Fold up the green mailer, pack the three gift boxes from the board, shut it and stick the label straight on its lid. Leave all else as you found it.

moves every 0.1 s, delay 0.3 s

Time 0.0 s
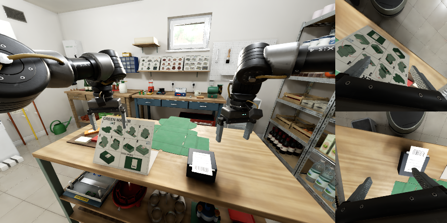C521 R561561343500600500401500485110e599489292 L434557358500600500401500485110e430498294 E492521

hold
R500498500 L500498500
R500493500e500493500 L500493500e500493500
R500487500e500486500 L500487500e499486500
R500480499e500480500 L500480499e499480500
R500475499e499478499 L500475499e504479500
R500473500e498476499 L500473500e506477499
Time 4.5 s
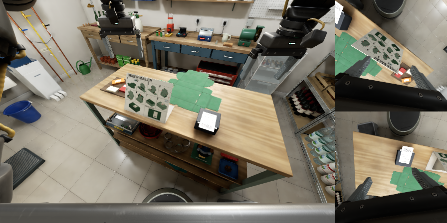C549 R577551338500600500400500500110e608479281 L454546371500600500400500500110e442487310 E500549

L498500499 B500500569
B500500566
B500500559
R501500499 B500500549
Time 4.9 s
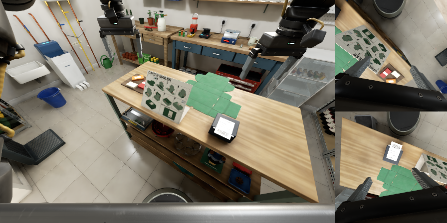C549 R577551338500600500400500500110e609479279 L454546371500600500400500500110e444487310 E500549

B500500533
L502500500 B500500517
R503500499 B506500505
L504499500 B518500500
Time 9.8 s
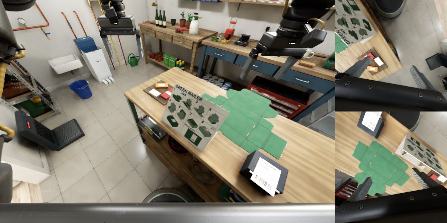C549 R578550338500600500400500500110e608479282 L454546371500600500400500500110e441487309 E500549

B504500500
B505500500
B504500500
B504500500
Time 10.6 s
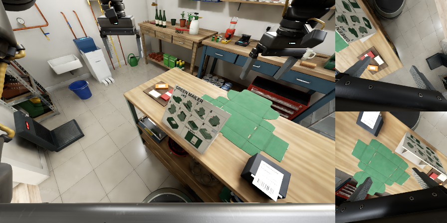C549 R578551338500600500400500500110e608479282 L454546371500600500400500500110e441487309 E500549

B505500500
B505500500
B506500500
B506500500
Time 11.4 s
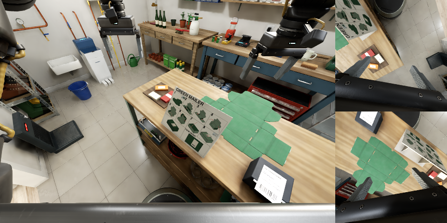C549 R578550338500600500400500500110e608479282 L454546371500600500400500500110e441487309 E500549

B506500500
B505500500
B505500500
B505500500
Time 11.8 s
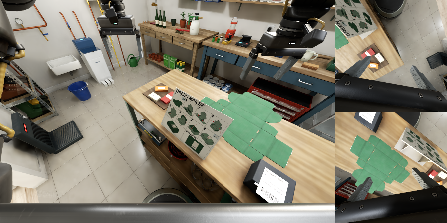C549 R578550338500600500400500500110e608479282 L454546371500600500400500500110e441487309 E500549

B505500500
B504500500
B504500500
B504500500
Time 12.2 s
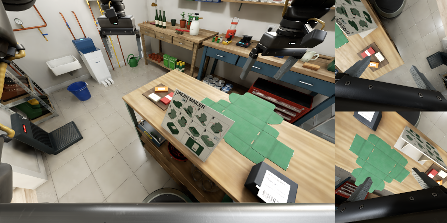C549 R578551338500600500400500500110e608479282 L454546371500600500400500500110e441487309 E500549

B504500500
B503500500
B503500500
hold
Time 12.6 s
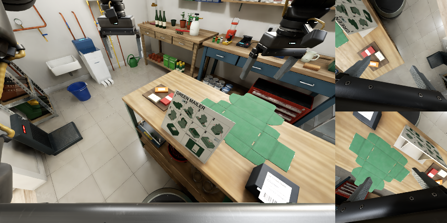C549 R578551338500600500400500500110e608479282 L454546371500600500400500500110e441487309 E500549

B502500500
hold
B502500500
hold
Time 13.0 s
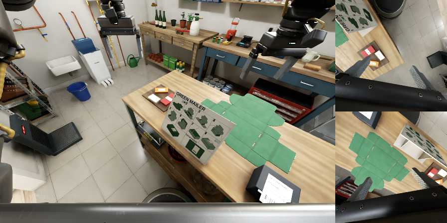C549 R578551338500600500400500500110e608479282 L454546371500600500400500500110e441487309 E500549

hold
hold
hold
B500500498
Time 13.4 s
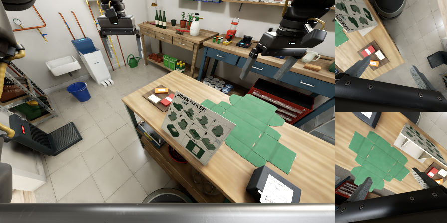C549 R578551338500600500400500500110e608479282 L454546371500600500400500500110e441487309 E500549

B500500496
B501500493
B501500491
B500500490
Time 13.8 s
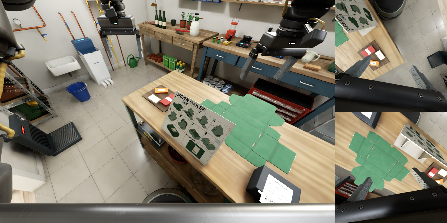C549 R578550338500600500400500500110e608479282 L454546371500600500400500500110e441487309 E500549

B499500489
B500500487
B500500486
B500500485
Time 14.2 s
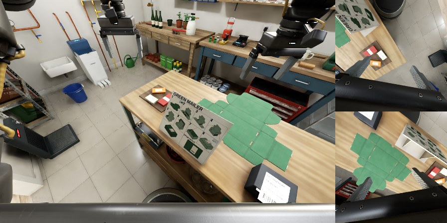C549 R578551338500600500400500500110e607479282 L454546371500600500400500500110e441487309 E500549

B500500484
B500500483
B500500483
B500500482
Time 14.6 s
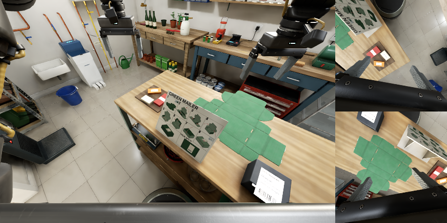C549 R578551338500600500400500500110e607479283 L454546371500600500400500500110e441487309 E500549

B500500482
B500500483
B500500483
L500500500 B500500484
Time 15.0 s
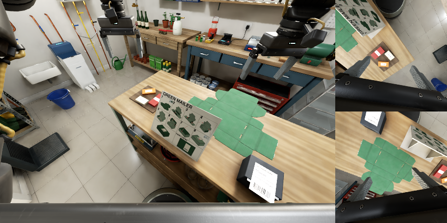C549 R578550338500600500400500500110e607479283 L454546371500600500400500500110e441487309 E500549

B500500484
B500500486
B500500486
B500500488
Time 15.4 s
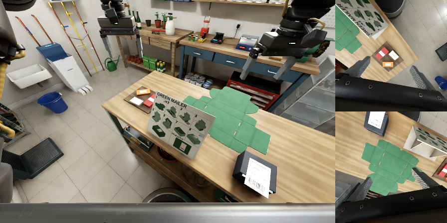C549 R578551338500600500400500500110e608479282 L454546371500600500400500500110e441487309 E500549

B500500489
B500500491
B500500493
B500500495
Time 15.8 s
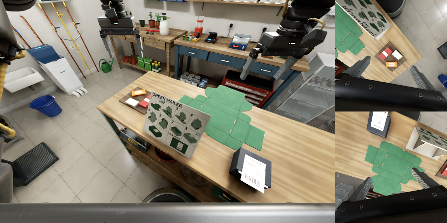C549 R578551338500600500400500500110e607479282 L454546371500600500400500500110e441487309 E500549

B500500497
B500500498
B500500494
B500500482
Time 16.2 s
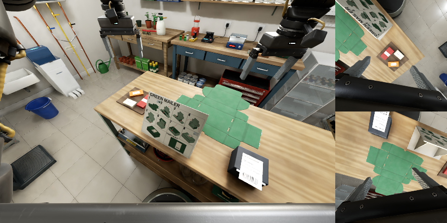C549 R578551338500600500400500500110e607479282 L454546371500600500400500500110e441487309 E500549

B500500468
R503500499 L503499500 B500500455
L504499500 B500500444
B500500435
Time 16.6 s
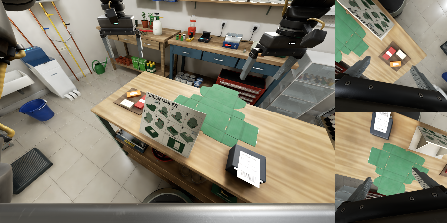C549 R578550338500600500400500500110e608479282 L454546371500600500400500500110e442487309 E500549

R501500498 L502500499 B500500430
B500500425
R500499499 B500500425
B500500428
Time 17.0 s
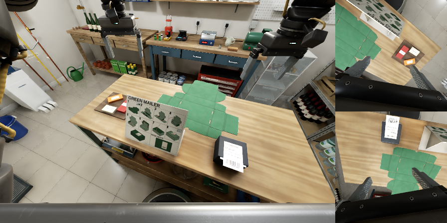C549 R578551338500600500400500500110e606479285 L455546372500600500400500500110e439488307 E500549

B500500431
B500500440
B500500449
B500500461
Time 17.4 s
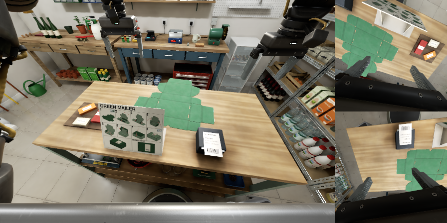C549 R578550338500600500400500500110e608479282 L455546371500600500400500500110e442488309 E500549

R498500500 B500500474
R497500501 L497500500 B500500487
L496500500
L497500500
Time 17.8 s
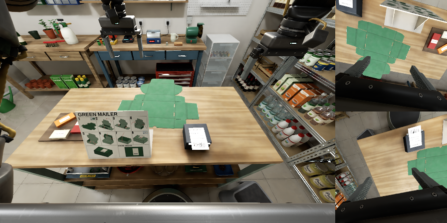C549 R578551338500600500400500500110e608479282 L455546371500600500400500500110e442488309 E500549

hold
hold
hold
R491514511498483499460 L495514499498518501460e488495497
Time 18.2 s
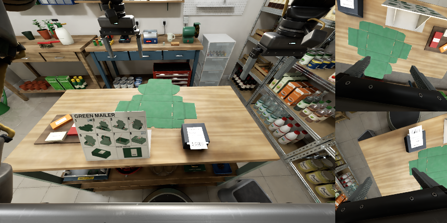C549 R578550338500600500400500500110e608479282 L454546371500600500400500500110e442487309 E500549

R481527523497466499460 L488529498496535502460e478496497
R475535529496458498460 L483538499495543501460
R474535531496457498460 L483539501496544501460
R476534529496457497460 L485537501496544502460e486512510
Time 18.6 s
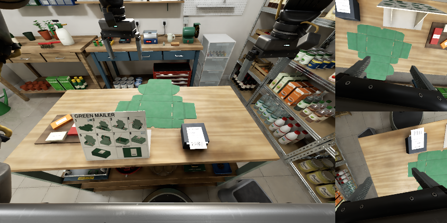C549 R575554341501600498401500485110e605479285 L453550371499600498401499516105e439487309 E500549

R479534528497457497460e465518534 L487535501497544503460e488517513
R479533528498457497460e469524533 L487534505498543504460e492519514
R478534529499457497460e469526531 L486535510498544504460e493519513
R477534530499457496467e468526528 L485537514498544504460e494522514
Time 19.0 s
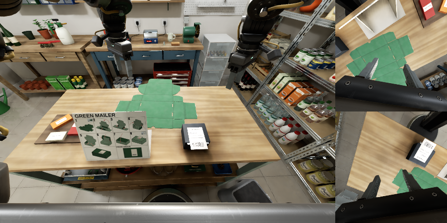C549 R565569353507600494429501430054e592484299 L447566371494600494431500572063e433489311 E500549

R477534531499457495500e469528526 L485537515498544504473e491524515
R477534531500457495500e471528523 L486536516500544505500e486524514
R477533531502458496500e476529520 L486535518502544505500e481524512
R477534531503457496500e481532518 L487535519502544504500e478526511
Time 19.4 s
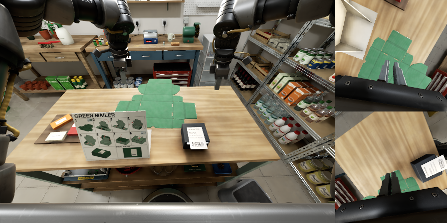C549 R556583365515599497483500401000e578494312 L441581375486599498487500599006e429497317 E500549

R476534532503457496500e484533517 L488535522503544504500e475530510
R476534532503457496500e487536516 L489536524503544504500e472534510
R475534533504457497500e491537514 L488537526504544503500e472535509
R475533532505457498500e496538512 L488536529504544502500e473534506
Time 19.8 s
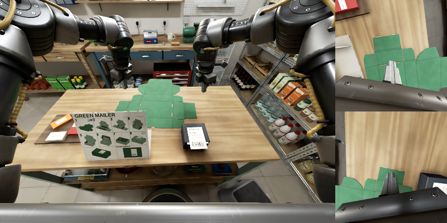C549 R547597378519598509543500410000e567507322 L435596383482598510548500588000e422508322 E500549

R475533532505457498500e495534510 L490535531505544502500e477534504
R475532531505458498500e494533508 L491534532505544502500e482534503
R476530529505461499500e493530506 L492532532505540501500e489534504
R484520519504475499500e497519503 L494521521503526500500e494524502
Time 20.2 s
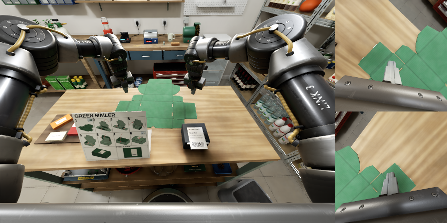C549 R538610390514597522584500445000e563522327 L431609393487597523587500549000e412522325 E500549

R494507508503490500500 L498508509502511500500
L501500501
hold
R500499500500500500500
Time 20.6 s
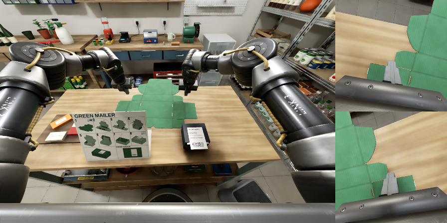C549 R528622400502595532600499495000e559534329 L428622405501595531600500497000e408535327 E500549

hold
hold
hold
hold
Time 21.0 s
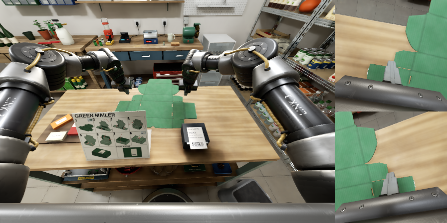C549 R528622401501595533600500496000e559534330 L427622405501595532600500496000e407535327 E500549

R501499499
R501499499 L501498500
R501499499 L501499500
hold
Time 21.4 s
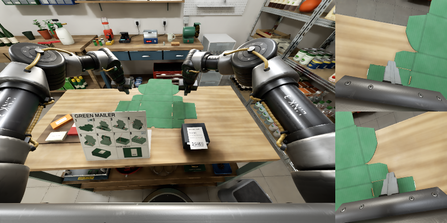C549 R528622401502595532600500496000e559534330 L427622405501595532600500496000e407535327 E500549

hold
hold
R500513499 L500513498
R500526498499500500500 L500525498
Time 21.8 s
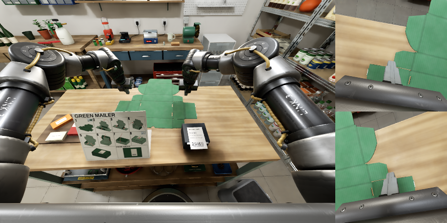C549 R528622401502595532600500496000e560533330 L428622405501595532600500496000e407535327 E500549

R500529497 L500528498499501500500
R500521499499500500500 L500522499
R500515499 L500515499
R500510498 L500510499
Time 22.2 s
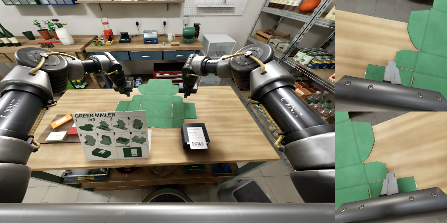C549 R528627400501595532600500496000e559537331 L428627405501595532600500496000e407538328 E500549

R500507499 L500507499
R500506500 L500507499
R500505500e503507501 L500505500
R501504500e504507501 L501504500
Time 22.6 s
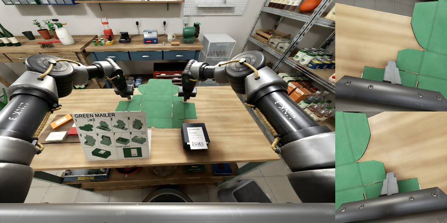C549 R528634400501595531600500496000e558542331 L428634404501595532600500495000e408543328 E500549

R505504500 L504504500
R510504500 L510504500499500500500
R519504499 L519504499
R530504499 L531504498
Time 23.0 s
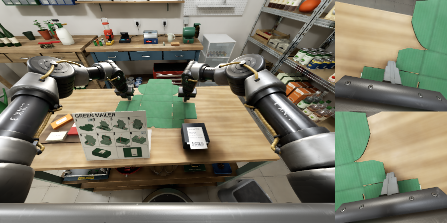C549 R528635400501595532600500496000e559544332 L428635405501595532600500495000e408544329 E500549

R540504499 L541504498
R542504499 L545504498
R531504499 L533504499
R517504500 L518504501
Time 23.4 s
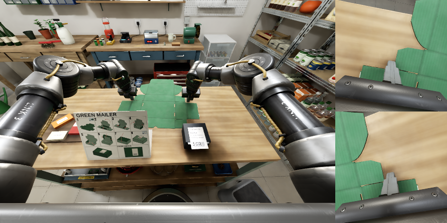C549 R536635400501595531600500496000e566544332 L435635404500595532600502496000e413544330 E500549

hold
R504504501 L504504501
hold
R502504502 L503504501
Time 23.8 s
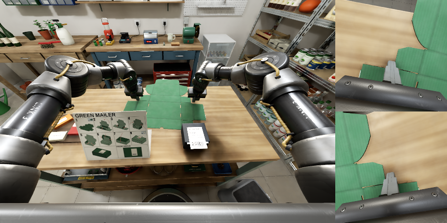C549 R544635399501595531600501496000e574542331 L444635403500595531600502496000e418545331 E500549

hold
L503504501499500499500
R503504501500500500500
L504504501
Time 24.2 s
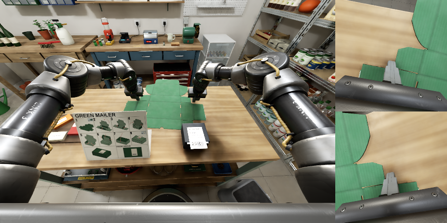C549 R544635399501595531600500496000e574542331 L443635403501595531600501496000e418545331 E500549

hold
L502497502
L500486503
L504479500499500500540
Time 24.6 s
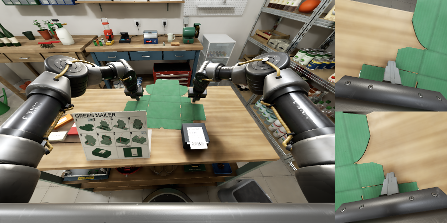C549 R544635399501595531600501496000e574542331 L443635403501595531600501496000e418545331 E500549

L517483493496500500540
L532491487494501500540
L543495484494501500540
L548498481495501501540
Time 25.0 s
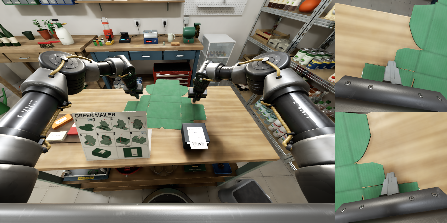C549 R544635399501595531600501496000e574542331 L445629403501595530600500496000e418541330 E500549

L549499480495501501540
L548499480495501500530
L547499481495501500500
L536505485495501500500
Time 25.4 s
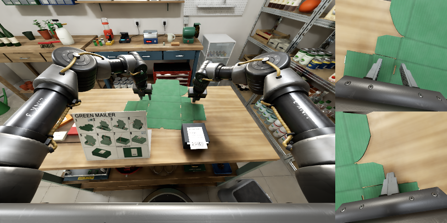C549 R544635399500595531600501496000e574542331 L459627396501597523600500494049e428539331 E500549

L521515492496500500500
L507519497497500500500
L502516500
R503503502 L500511501
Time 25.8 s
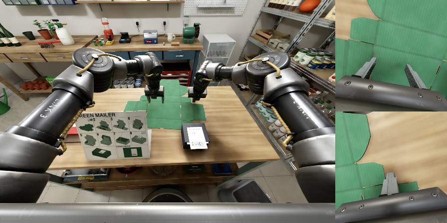C549 R544635399500595531600501496000e574542331 L478627389501599516600500493079e441540331 E500549

R504501502 L501508501
R502500501500501499500 L501509501
R496499499500502500500 L500511501
R490499498500502500500 L500511500500500500500
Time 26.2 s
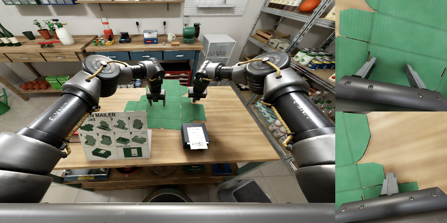C549 R544635399501595531600501496000e574542331 L480634388501599514600500493079e445545331 E500549

R490501500 L500512500
R492503502500501500500
R494502503
R493501503
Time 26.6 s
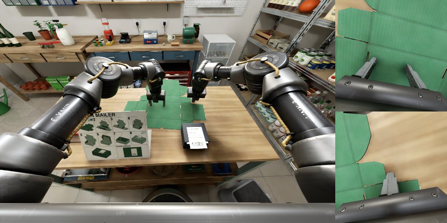C549 R543634399501595531600500494000e573542331 L479635388501599514600500493079e445546331 E500549

R494499503
R495494502
R498484502501500500500
R495478502502500500500
